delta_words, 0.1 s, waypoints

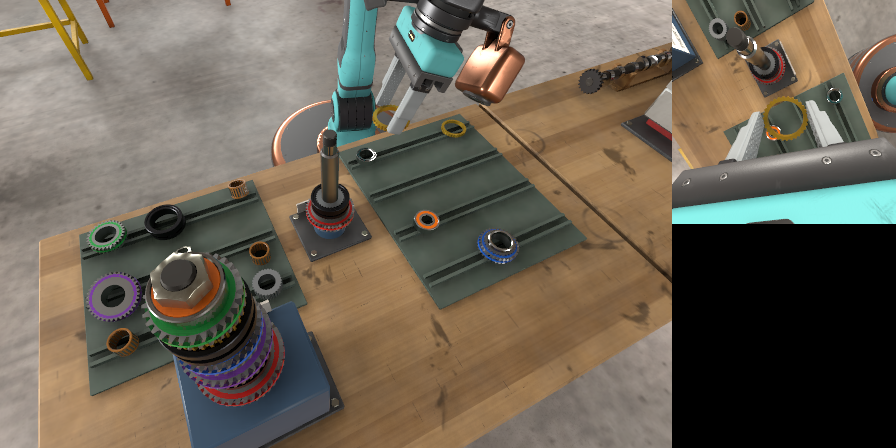R 85 333 438, -31 95 -6, -19 0 98, 54. Camera 559, 1 82 58, 100 -1 0

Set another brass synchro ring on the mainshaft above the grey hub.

R left 70 up 30 near 40 ccw 1 tipright 1 close 5
